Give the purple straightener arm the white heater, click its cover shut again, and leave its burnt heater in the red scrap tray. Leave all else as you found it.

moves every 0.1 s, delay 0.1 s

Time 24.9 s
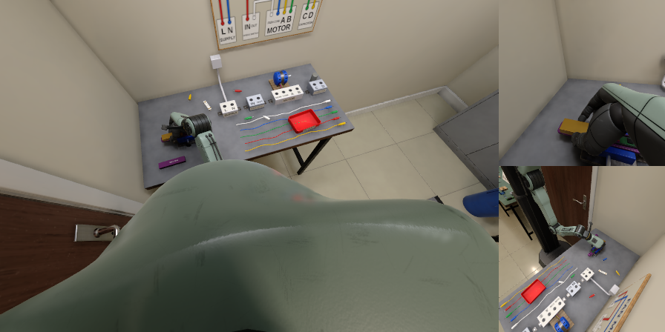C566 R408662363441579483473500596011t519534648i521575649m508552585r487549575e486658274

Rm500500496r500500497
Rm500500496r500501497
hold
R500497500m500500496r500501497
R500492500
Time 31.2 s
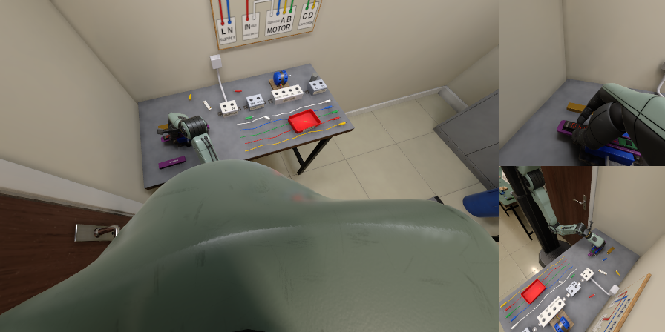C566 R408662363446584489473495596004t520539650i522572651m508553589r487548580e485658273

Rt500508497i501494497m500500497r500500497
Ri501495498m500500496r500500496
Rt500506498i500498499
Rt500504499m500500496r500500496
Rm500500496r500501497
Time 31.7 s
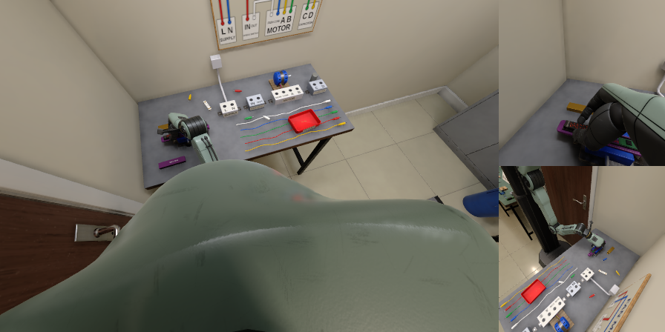C566 R408663363446584489473495596003t520540648i521572650m508553586r487548576e485658273

hold
hold
R500496500
R500491500
R500483500
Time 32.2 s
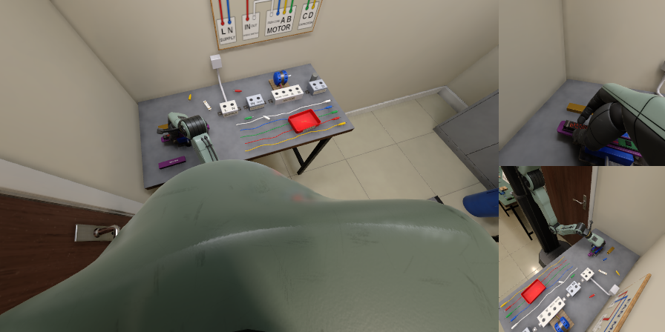C566 R408661363446584489473495596003t520540649i521572650m508553582r487549573e485658273

R502478500
R508478501
R517481503
R529487505
R539493507
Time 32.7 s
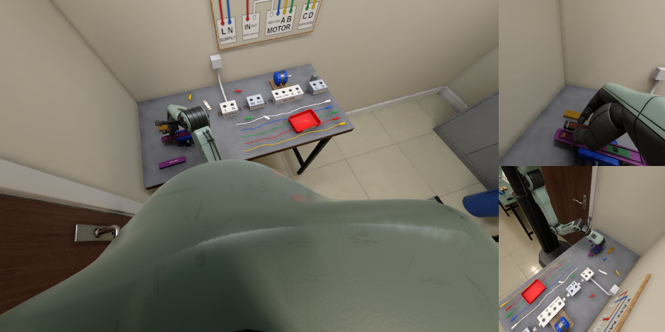C566 R416650364446584490473495596003t520540649i521572650m508553582r487549573e485657278

R547495508
R551495509
R552496509t501505499i501495499r500501499
R551498509m500500499r500501498
R552499509499499499500t501506498i501494498m500500497
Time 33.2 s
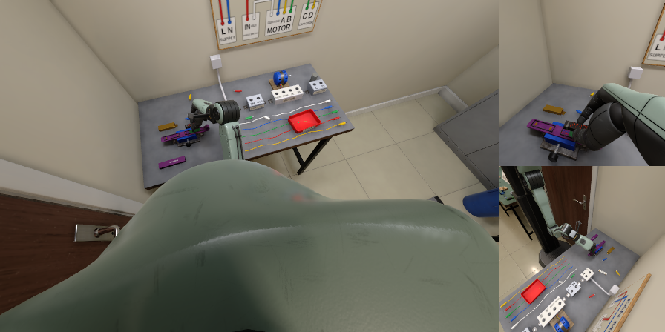C566 R443648369446583490473494596003t520540649i521572650m508553582r487550572e493657280

R552500509498498499500t501507498i501493498r500501497
R552501509499498499500m500500497r500501497
R552501510499498499500m500501497
R551501509r500501498
R551501509499499499500
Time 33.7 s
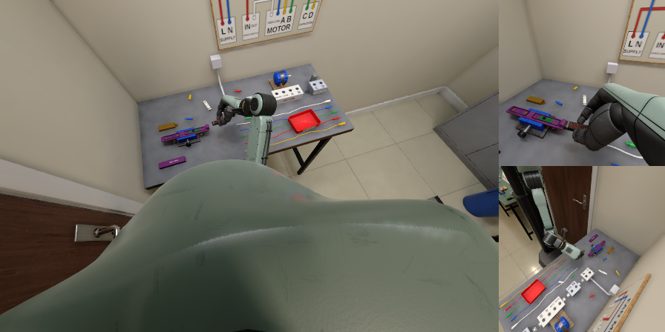C566 R472648374447584486470496595003t520541648i522571650m508554577r487551569e503655286

R552502509499498499500
R552501509499498499500
R552501509499499499500
R551501509499499499500
R551501509499499499500
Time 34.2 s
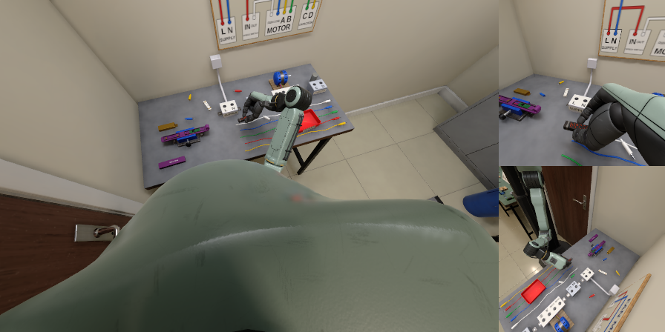C566 R501649379448584483467498594003t520541648i522571650m508554577r487552568e516649294

R551501509499498499500
R552501509
R552501509499499499500
R551501509499499498500
R551502509499498498500
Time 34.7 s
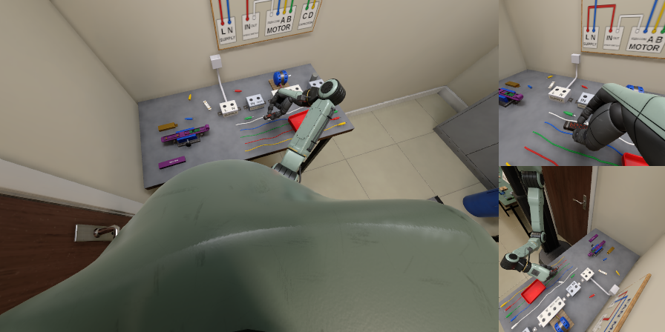C566 R528650383448583480465500594003t520541648i522571650m508554577r487552568e528642301

R551504509
R551507509499499499500
R548510508
R544512508
R537513507
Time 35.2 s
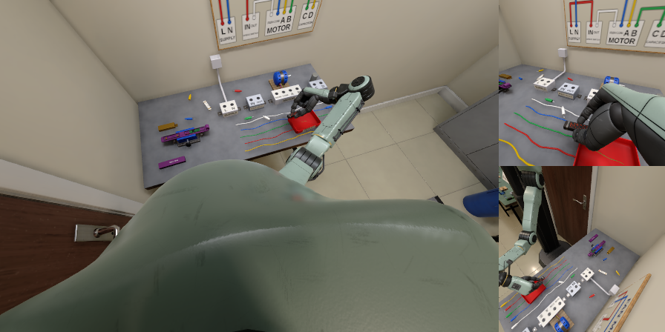C566 R555654388449583478462502593003t520541648i522571650m508554577r487552568e544627309

R528511505
R518508503
R510505502
R505503501t501506499m500500499
Rt500504499i500497499m500500501r500499501
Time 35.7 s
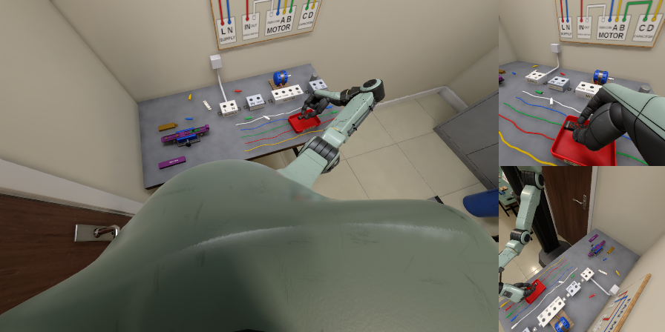C566 R567658390450584478462502593003t520541648i522571650m508554577r487552568e553617313

Rt501503499m500499503r500498503
Rt501504499m500499504
Rr500499503
hold
Rm500500502r500500502
hold
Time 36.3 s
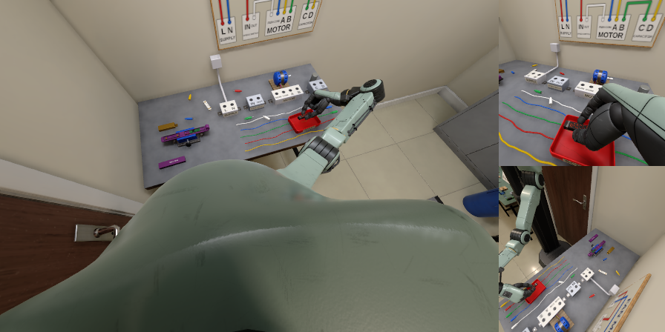C566 R567659390450584478463502593003t520540649i521572650m508553581r487550572e553617313

hold
R499503500
R499507501500501500500
R499514501
R499520501500501500500
R499520501
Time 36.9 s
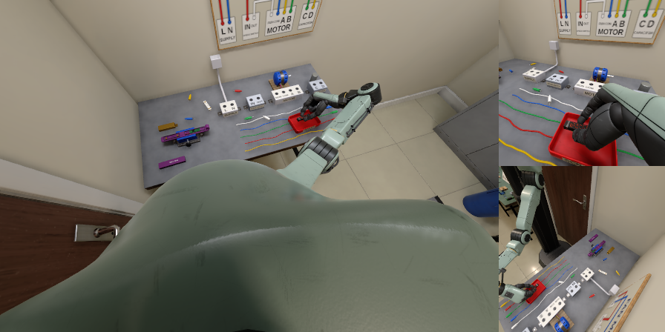C566 R567663391450584478464502593003t520540649i521572650m508553582r487550573e553617313

R499517500501501500500
R500512500
R500508500t500503499i500497499
R500503500t500501500i500499500
Rt500499500i500501500
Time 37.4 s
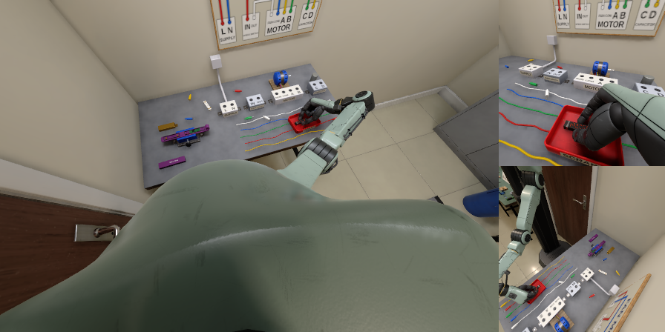C566 R567671391449584480465501594003t520540649i521572650m508553582r487550573e553618312

R500500500
Rt500499500i500501500
Rt500499500i500501500
Rt500497500i499503500
Rt500494500i499506500m500500503r500499503
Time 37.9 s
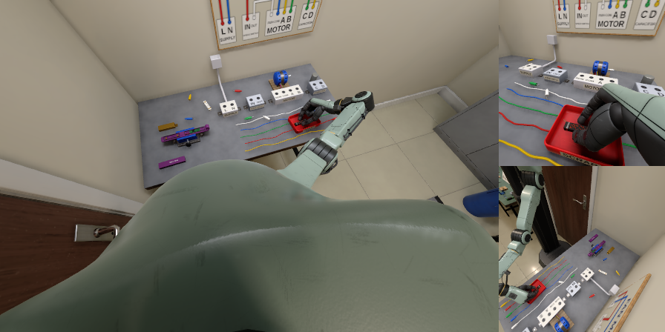C566 R567671391450584480465501594005t520539649i521573650m508553582r487550573e553618312

Rm500499504r500499505
Rm500498505r500499505
Ri500502500m500499504r500499504
hold
Rm499501502
hold
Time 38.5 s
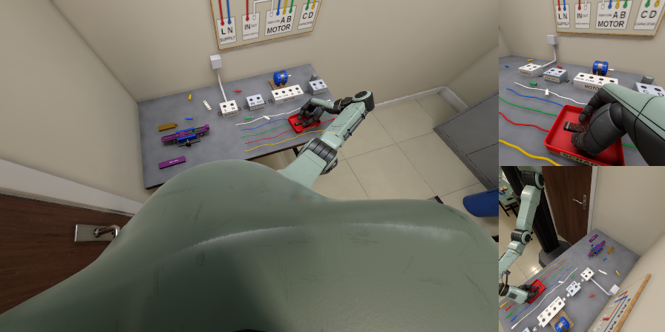C566 R567671391450584480465501594014t519533649i521580650m508552588r487548579e553618312

hold
R500496500
R500491500
R500483500
R500476500
R499473500
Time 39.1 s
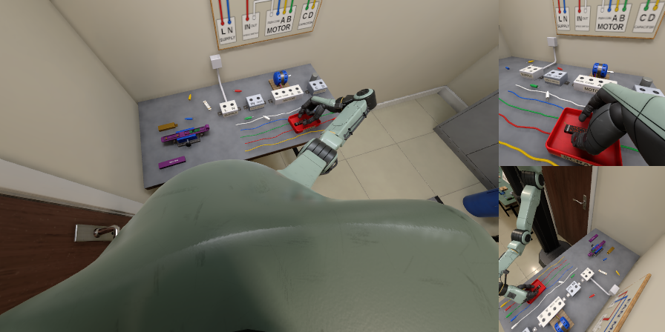C566 R567667391450584480465501594014t519533649i521580650m508552589r487548579e552618312

R499474500
R500480500
R500488500
R500495500
hold
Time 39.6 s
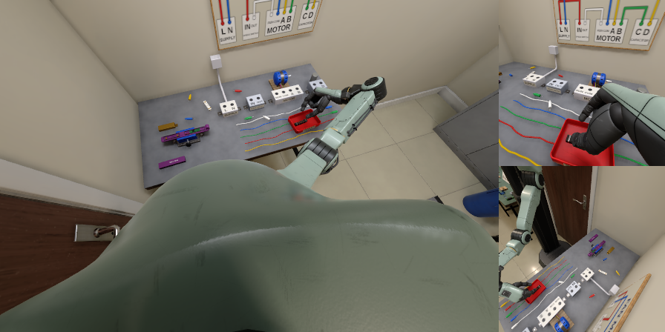C566 R567655391450584480465501594014t519533649i521580650m508552589r487548579e553618312

hold
hold
Rt500495501i499506501
Rt499481503i498521503
Rt500466501i499535500
Rt500461498i500537497
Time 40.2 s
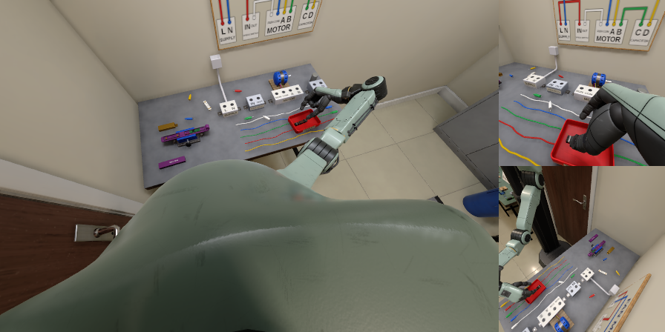C566 R567655391450584480465501594032t519522651i519593653m508552589r487548579e553618313

Rt501471496i501525495
hold
hold
hold
hold
R496499500t500505501i499500500
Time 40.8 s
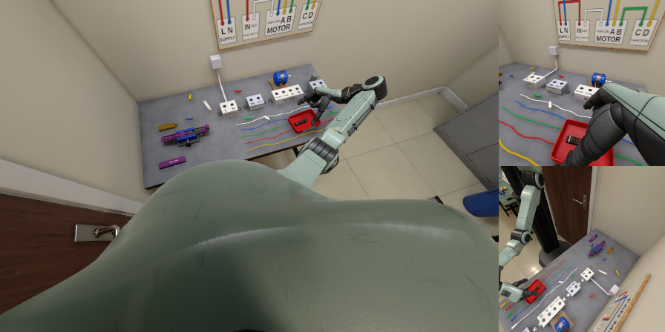C566 R567655391450584480465501594080t520487647i520620650m507552589r487548579e553618313

R490498501t500509501i500497500
R482498503t500512501i500494500
R474497505t500511500i500491499
R464496507t500511500i500490500
R457495508t500511500i500490500
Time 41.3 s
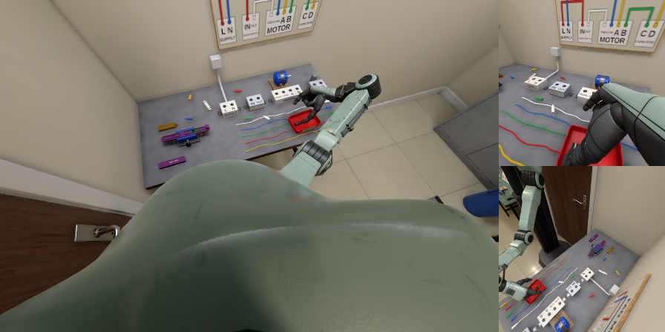C566 R557653393450584480465501594062t520501649i520611650m507552589r487548579e545624312

R452494509t500510498i500490497
R450494509t500510492i500489491
R449495509t501511484i501490486
R449496509t502510482i502491484
R449497509t502508488i502491489
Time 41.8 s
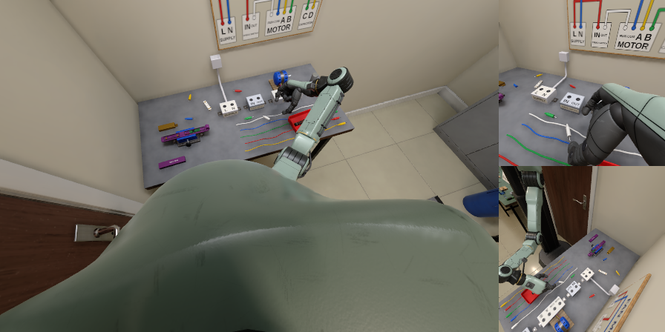C566 R530651398450584480465502594035t521519638i521593639m507552589r487548579e531633312

R450498509t501508494i502491494
R455499508500504500500i501491499
R462500506500509499500t500507499i501495500
R469501504500513498500t499498502i500499500
R475501503500516497500t500500499i500496499m500500498r500501498
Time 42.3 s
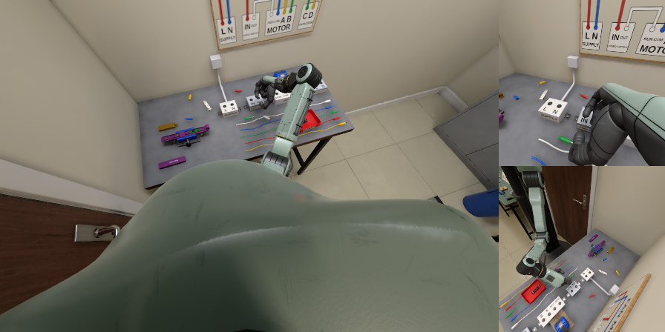C566 R507650401450585483471502596019t522528628i523582631m507552589r487548579e520638311

R478501502500517497500t500499500i500498500m500500501r500500501
R479502502500517497500t500505499i500499500m500500501r500500501
R478502503500517497500t500504500
R478502503500518496500t500501499i500498499m500501500r500500499
R478503502500518496500t500499500i500499500r500501500
